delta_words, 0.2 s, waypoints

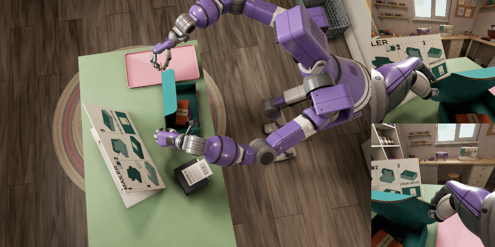R -137 1450 826, -4 81 -59, -100 -7 -2, 7, tips 16 37 123, 21 58 124, 4 62 125, -12 62 122. L -115 1452 527, -12 80 58, 99 6 12, 14, tips 15 -32 124, 21 -61 125, 4 -62 125, -12 -62 122. Base. Camera 2435, -2 93 36, 100 2 0

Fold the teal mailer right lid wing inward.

R down 1 near 9 ccw 1 open 7t499495502i500503500m500500501r500500500 L down 1 away 10 tipaway 0 open 1t500500500i500500500m500500500r500500500 B500500500
